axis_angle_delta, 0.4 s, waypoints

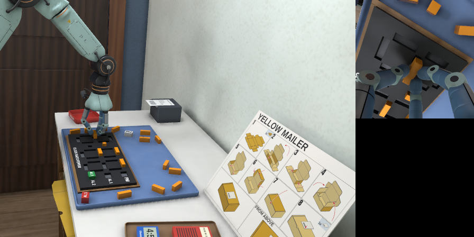R 369 173 906, -6 -1 -100, 98 20 -6, 10, tips 0 -17 147, 10 7 146, -8 7 146. Base. Camera 417 -1121 1463, 18 92 -35, 98 -15 10

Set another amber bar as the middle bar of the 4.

position: 0.0 0.0 -0.6; rotation: 0.03 0.93 -0.36 0.2; gripper: 0.0; thumb: 0.0 0.5 -0.2; index: -0.1 -0.2 -0.1; middle: 0.3 -0.4 -0.2
base: 0.0 0.1 0.0
